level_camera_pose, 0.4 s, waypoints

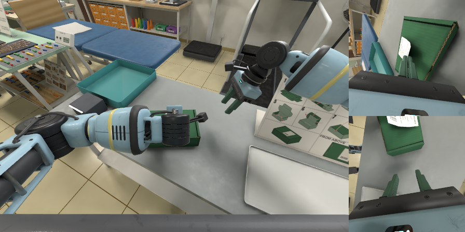R 200 374 380, -34 94 0, -1 0 100, 45. L 0 420 348, -1 70 71, 2 71 -70, 0. Base. Head 0 49. Camera 555, 0 75 66, 100 0 0
R550594345466594500499500600045 L500605337499570571502571430000 B500500500 E500500

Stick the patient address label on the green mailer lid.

R550593345 L500614333499570571503571430014 E499500
